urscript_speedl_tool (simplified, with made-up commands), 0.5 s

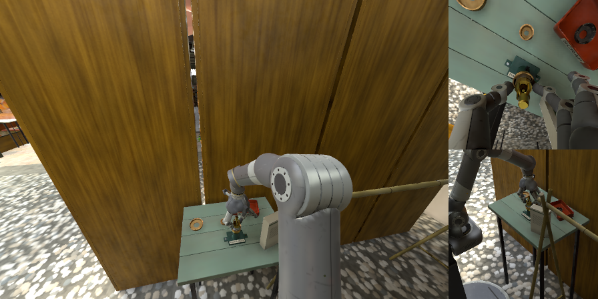R 62 656 539, 0 100 0, 81 0 59, 37, tips 0 -32 176, 30 96 176, 0 29 178, -30 108 170. Base. Camera 777, 0 42 91, 100 0 0

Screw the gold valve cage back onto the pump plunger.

speedl(in_tool([-0.001, 0.000, 0.001, 0.01, 0.01, -1.92]), a=5)
rq_move(178)
set_thumb([0.000, -0.002, 0.001])
set_index([0.000, 0.047, -0.032])
set_middle([0.000, 0.004, 0.000])
set_ring([0.000, 0.022, -0.018])
set_base([0.000, 0.000, 0.000])
